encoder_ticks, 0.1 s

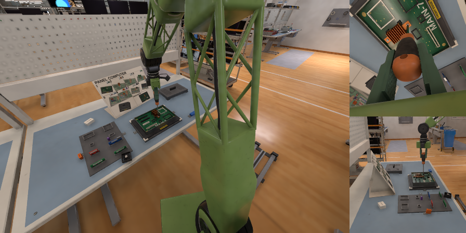R joints -18 18 112 0 51 -81, 671 194 213, 0 0 -100, -99 -16 0, 31. Torso joints 550. Base. Camera 22 181 618, 74 -12 -66, -16 -99 0
1847,2254,3317,2047,2624,1124,31,550,0,0,2048

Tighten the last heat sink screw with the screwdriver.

1847,2254,3320,2046,2618,1364,21,549,0,0,2048
